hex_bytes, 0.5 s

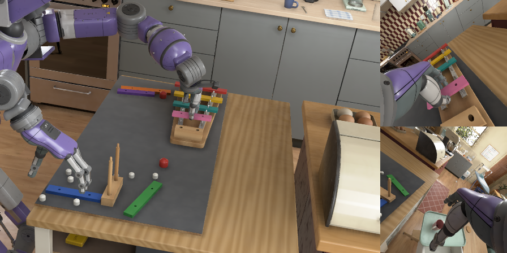R -202 670 951, 0 100 0, 99 0 -14, 96, tips 15 -12 123, 21 106 124, 4 106 125, -13 107 122. L 102 805 1581, 0 100 0, -13 0 -99, 23, tips 15 -27 124, 24 -65 125, 7 -66 126, -10 -42 57. Base. Camera 1767, 6 48 88, 99 -12 0

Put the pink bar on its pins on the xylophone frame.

80080080080080080000080080080080080080080080080080080080080E8068197F97C47F8E8C800800800800800800800800800800800800800800800
